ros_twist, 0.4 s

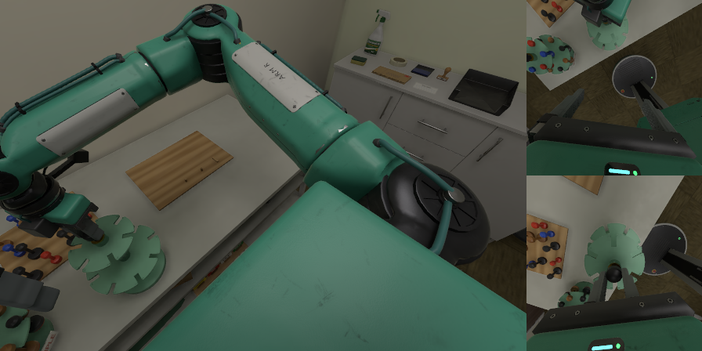R 505 67 257, 0 1 -100, -79 -61 -1, 28. L 336 124 430, 0 0 -100, -61 -79 0, 110. Base. Camera 109 -53 683, 44 -45 -78, -71 -70 0

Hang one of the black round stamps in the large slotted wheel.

right_twist: {linear: {x: 0.001, y: -0.001, z: -0.006}, angular: {x: 0.00, y: 0.00, z: -0.90}}
right_gripper: {position: 0.019}
left_twist: {linear: {x: 0.000, y: 0.001, z: 0.000}, angular: {x: 0.00, y: 0.00, z: 0.00}}
left_gripper: {position: 0.110}
cmd_vel: {linear: {x: 0.000, y: 0.000}, angular: {z: 0.000}}
